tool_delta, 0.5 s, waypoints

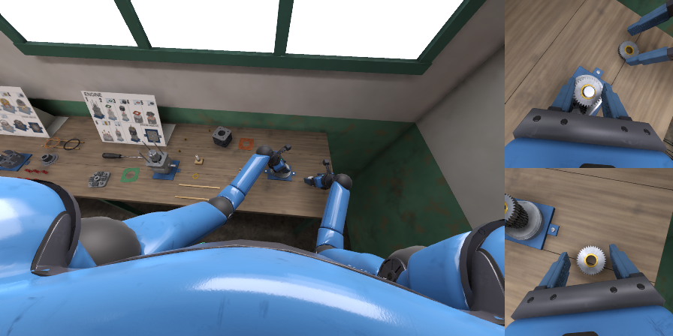R 331 825 411, -18 84 51, 94 0 34, 74. L 178 788 464, 56 81 18, 30 0 -95, 49. Base. Head 5 60. Camera 860, 0 87 50, 100 0 0

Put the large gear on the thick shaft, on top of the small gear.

R500500500 L497500504500500500511 B500500500 E500499
